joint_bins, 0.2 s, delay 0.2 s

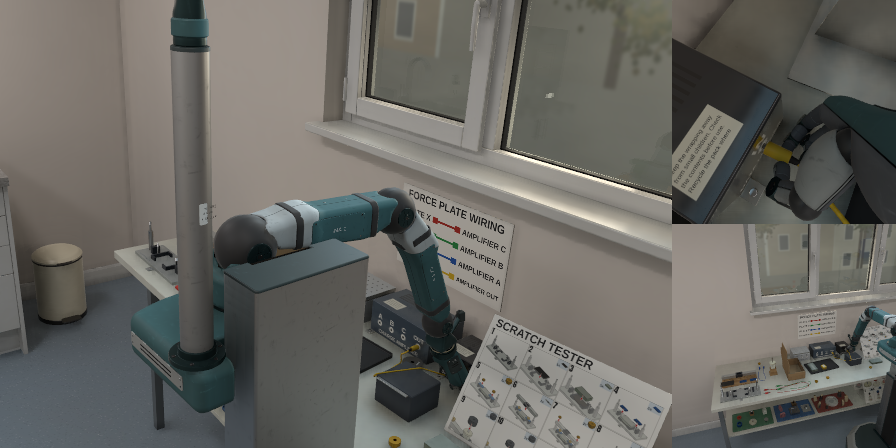R joints 97 81 75 2 97, 17 -615 26, 55 -43 -72, -80 -2 -60, 0, tips 16 35 105, 20 55 107, 6 45 63. Torso joints 872. Base. Camera -870 639 1012, 69 -63 -36, -66 -75 6

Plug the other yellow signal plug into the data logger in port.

128 129 126 129 128 0 128 128 128 128 128 128 128 128 128 128 128 128 128
